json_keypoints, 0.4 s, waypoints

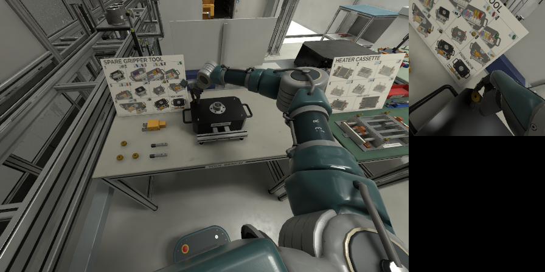R 724 -156 954, 1 1 -100, 98 19 1, 10, tips 11 29 125, 19 64 126, 6 45 69, -10 41 62, -21 40 55. Base. Head -17 52. Camera 127 -26 1422, 59 -18 -79, -29 -96 0
{"arm": {"points": [723.3, -158.1, 1074.2, 709.3, -159.3, 954.1, 738.6, -153.6, 954.4], "thumb": [11.2, 29.2, 124.7], "index": [18.7, 63.6, 125.9], "middle": [6.4, 44.5, 69.2], "ring": [-10.1, 41.4, 62.1], "little": [-21.3, 40.3, 55.3]}, "base": [0.0, 0.0, 0.000], "head": [-0.295, 0.908]}

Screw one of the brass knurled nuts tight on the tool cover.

{"arm": {"points": [723.0, -157.8, 1074.5, 706.0, -159.6, 954.4, 741.1, -152.8, 954.6], "thumb": [15.0, 23.7, 124.5], "index": [15.3, 68.9, 125.7], "middle": [6.3, 44.5, 68.3], "ring": [-10.2, 41.4, 62.4], "little": [-21.7, 40.4, 54.4]}, "base": [0.2, -0.1, 0.000]}
